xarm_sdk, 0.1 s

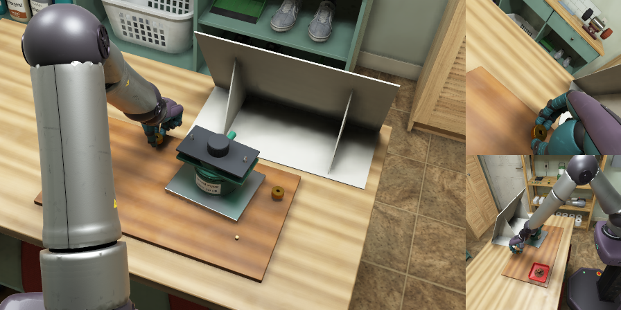R 627 93 917, 0 0 -100, 100 -4 0, 19, tips 15 29 124, 23 63 125, 7 63 125, -10 40 62, -21 39 56. Base. Camera -229 -196 1836, 67 9 -73, 20 -98 6
arm.set_servo_cartesian([627.5, 93.0, 916.9, -180.0, 0.0, 88.0])
arm.set_gripper_position(170)
arm.move_thumb(15.3, 28.7, 124.2)
arm.move_index(23.2, 62.9, 125.1)
arm.move_middle(6.6, 62.8, 125.3)
arm.move_ring(-9.8, 40.1, 62.4)
arm.move_little(-20.8, 39.4, 56.3)
base.move(0.0, 0.0, 0.0)

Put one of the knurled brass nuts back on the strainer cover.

arm.set_servo_cartesian([626.5, 93.5, 932.1, -179.9, 0.1, 97.0])
arm.set_gripper_position(38)
arm.move_thumb(16.2, 39.0, 121.4)
arm.move_index(22.5, 57.9, 123.5)
arm.move_middle(6.4, 57.0, 123.2)
arm.move_ring(-9.8, 40.1, 60.2)
arm.move_little(-20.4, 40.1, 54.9)
base.move(-0.1, 0.0, 0.0)
